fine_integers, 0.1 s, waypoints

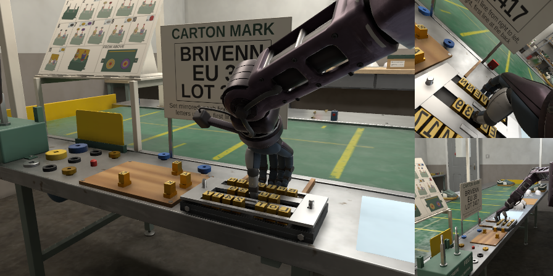R 447 -191 20, -1 2 -100, 100 1 -1, 37, tips 13 13 105, 18 63 105, 4 63 105, -11 63 102, -23 59 92. Base. Camera -54 -371 242, 84 48 -24, 49 -87 -1
44672,-19107,1972,-21948,-22115,-141,3728,1306,1336,10455,1839,6316,10546,359,6333,10523,-1071,6329,10217,-2308,5895,9204,0,0,0

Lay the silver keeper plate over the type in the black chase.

44638,-19107,1733,-21950,-22076,-111,2312,1411,2848,10254,1739,5522,10446,359,5941,10423,-1071,6133,10218,-2300,5882,9203,13,-8,2
